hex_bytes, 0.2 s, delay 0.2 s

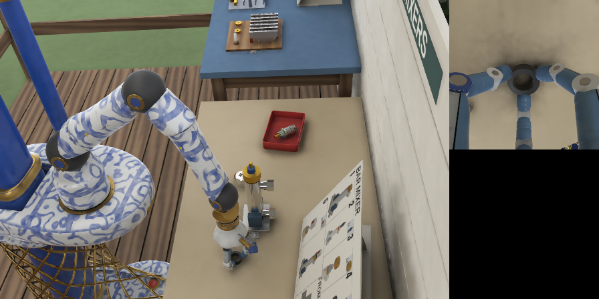R -104 1211 850, 2 100 -1, -98 1 -20, 32, tips 0 -25 146, 21 12 146, -20 11 145. Base. Camera 1227, -7 68 73, 99 11 0

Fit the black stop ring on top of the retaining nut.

8077F95C18047FB7BEE0A800800800800800800800800800800800800
